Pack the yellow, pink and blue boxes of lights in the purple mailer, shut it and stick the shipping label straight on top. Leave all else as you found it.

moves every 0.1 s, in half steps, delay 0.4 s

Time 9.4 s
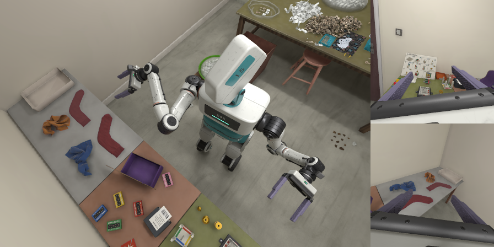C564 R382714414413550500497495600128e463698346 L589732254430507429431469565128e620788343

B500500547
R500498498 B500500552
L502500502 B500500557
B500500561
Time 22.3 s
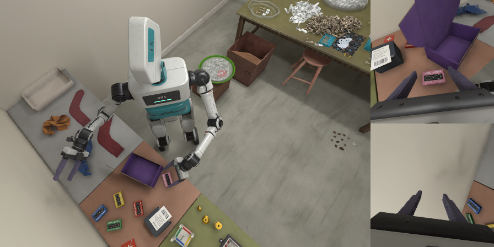C564 R314744288459523412522596515070e336775407 L446804299433570475465501594103e527773380

R502504498500498500500 L500502500
R513520480499490504500 L498518498
R525540459499482506500 L493534497
R535558445500474510500 L491544497500502500500
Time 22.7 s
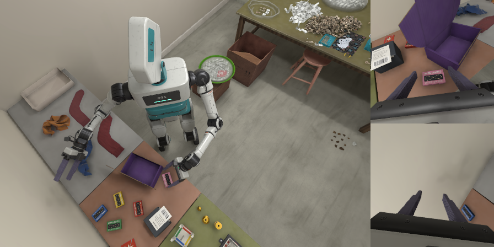C564 R314745288459523412510597521070e333772408 L445804299433570475465501594103e527773380

R542564440498468514500 L493546497500502500495
R545564441499466516500 L493544497
R543560446499466516500 L495536497
R542558452501466518500 L498522498
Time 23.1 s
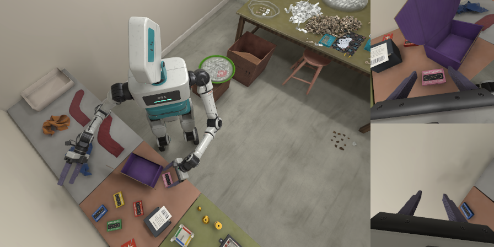C564 R318751282467522408504598522070e333772409 L445809299433570475466500594103e526774381

R541554458501468520500
R540548464501468520500
R540542471502468522500
R536538475502470522500 L500500500500500500495
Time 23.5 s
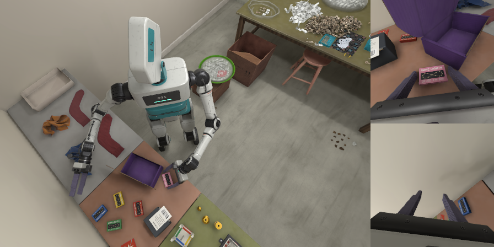C564 R327765269489518402486597520070e329768409 L443818298432569475466500594103e523775382

R533536480502472522500
R532534484504472524500 L500500500500500500495
R530530489504472526500
R529524493503472526500 L500500500500500500495
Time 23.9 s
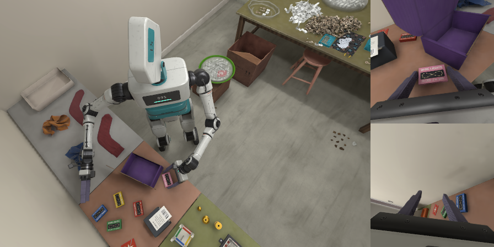C564 R336775261509519402466593515070e320757403 L443818298432570475466501594093e523775382

R528522497503474526500
R527522501503474526500 L500500500500500500495
R525522504503474526500
R523520506505474528500 L500500500500500500505
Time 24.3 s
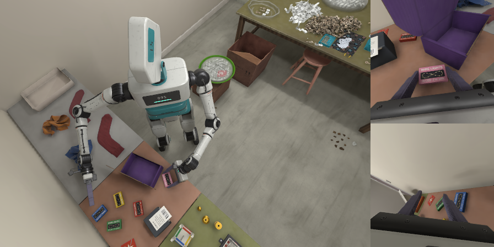C564 R343782258526524407447584507070e315744393 L443818298433570475466501594087e523775382

R526520508505476528500 L500496500
R526520508505476528500 L500482498
R524520508505476528500 L502466498e501496496
R522518508505476530500 L502460500
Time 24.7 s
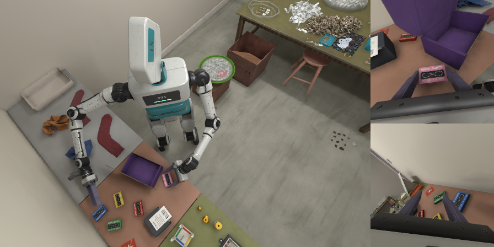C564 R349786258538532413431572496070e314734385 L443818298433570475466500594086e523775382

R524518508507476529500 L500464500
R522518508507478529500 L500478500
R518516511507478529500
R519514513509478529500
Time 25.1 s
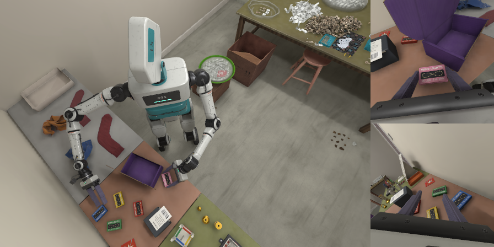C564 R354790259545544422419556484070e315729380 L443813298433570475466501594086e523775381

R517512513509480531500
R515510514511482530500
R513508516511482530500
R509508517514484532500
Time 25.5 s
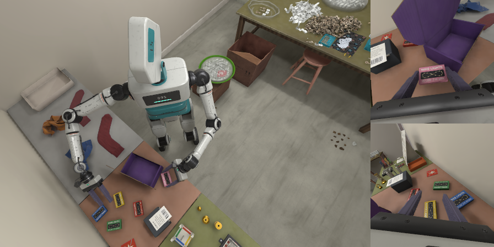C564 R358794262546558433412538472070e316726376 L443809298433570475466501594086e524774380

R509508517514486532500
R509510517514484532500
R508514513513486530500
R509530507510490523500
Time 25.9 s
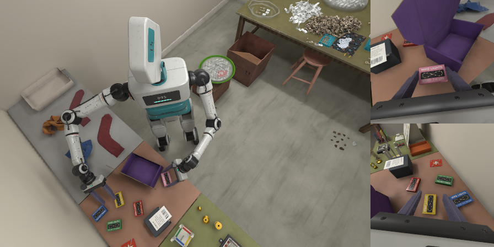C564 R362796265539574445410520462070e317724372 L443810298433570475466501594086e524774380

R510544498504494513500
R506532497503496506500
hold
R500500502
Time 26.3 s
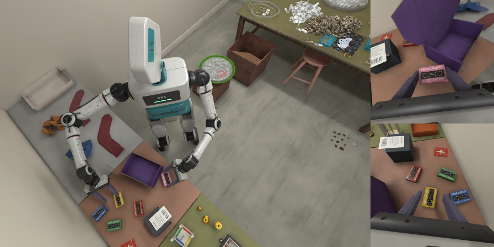C564 R364800268525587458412502453070e321723365 L443810298433570475466501594086e524774380

hold
R500504500 L500498500502498500500
R502520498500504500500 L504486499504490501500
R503536495500506500500 L508472501504480501500
